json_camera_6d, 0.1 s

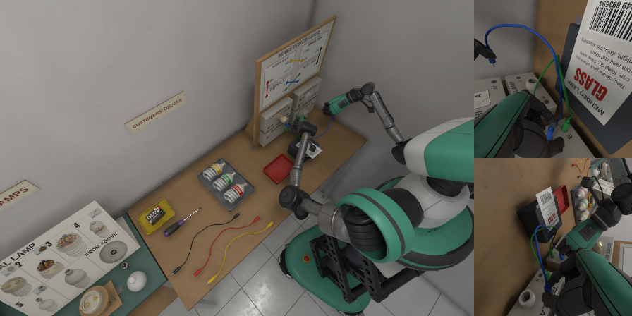R 468 -247 1196, -25 -8 96, -75 65 -15, 2, tips 16 34 124, 17 56 126, 6 45 63, -10 43 56, -22 42 51. L 293 -150 1232, -54 5 84, -75 42 -51, 8, tips 15 -29 124, 16 -62 125, 7 -43 74, -10 -40 66, -21 -39 60. Base. Camera 1053, -4 -55 -84
{"right": {"position": [0.468, -0.247, 1.196], "rotation": [0.613, 0.758, 0.222, -0.748, 0.648, -0.146], "gripper": 0.002, "thumb": [0.016, 0.034, 0.124], "index": [0.017, 0.056, 0.126], "middle": [0.006, 0.045, 0.063], "ring": [-0.010, 0.043, 0.056], "little": [-0.022, 0.042, 0.051]}, "left": {"position": [0.293, -0.150, 1.232], "rotation": [0.373, 0.908, 0.192, -0.753, 0.417, -0.510], "gripper": 0.008, "thumb": [0.015, -0.029, 0.124], "index": [0.016, -0.062, 0.125], "middle": [0.007, -0.043, 0.074], "ring": [-0.010, -0.040, 0.066], "little": [-0.021, -0.039, 0.060]}, "base": [0.000, 0.000, 0.000]}

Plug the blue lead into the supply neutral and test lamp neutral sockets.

{"right": {"position": [0.467, -0.247, 1.197], "rotation": [0.614, 0.758, 0.221, -0.748, 0.648, -0.146], "gripper": 0.000, "thumb": [0.018, 0.047, 0.120], "index": [0.019, 0.042, 0.120], "middle": [0.006, 0.045, 0.063], "ring": [-0.010, 0.043, 0.056], "little": [-0.021, 0.041, 0.052]}, "left": {"position": [0.287, -0.158, 1.234], "rotation": [0.374, 0.906, 0.201, -0.749, 0.422, -0.511], "gripper": 0.011, "thumb": [0.015, -0.029, 0.124], "index": [0.014, -0.067, 0.126], "middle": [0.007, -0.043, 0.074], "ring": [-0.010, -0.040, 0.066], "little": [-0.021, -0.039, 0.059]}, "base": [0.000, 0.000, 0.000]}
